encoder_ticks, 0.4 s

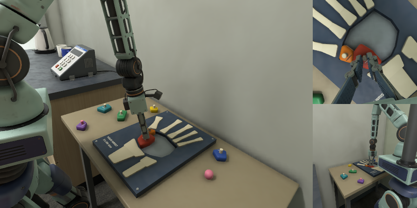R joints -18 36 -11 135 -26 -1 54, 413 28 57, 20 -7 -98, -32 -95 0, 14. Torso joints 401. Base. Camera 152 -527 516, 43 77 -47, 89 -46 5
1839,2458,1925,3579,1758,2038,2665,14,401,0,0,2048

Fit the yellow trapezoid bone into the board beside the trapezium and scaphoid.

1840,2458,1925,3580,1758,2037,2665,24,401,0,0,2048
